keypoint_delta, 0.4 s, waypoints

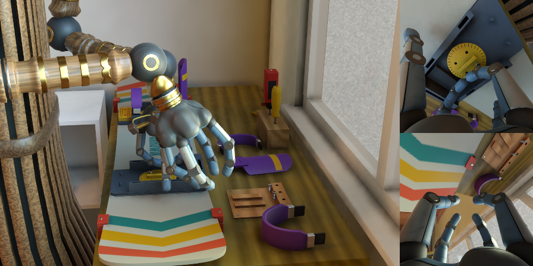R 20 556 1110, 46 88 -8, 87 -47 -14, 51, tips 0 -35 179, 35 0 179, 0 35 179, -35 0 179. L -100 666 1388, 0 100 0, -100 0 -9, 4, tips 0 12 163, 132 0 169, 0 -12 163, -132 0 169. Base. Camera 743, 0 38 92, 100 1 0

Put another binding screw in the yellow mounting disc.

R500500500504498499496502501t500500500i500500500m500500500r500500500 L500507502506500498497500497t500498498i506500495m500503498r499500499 B500500500
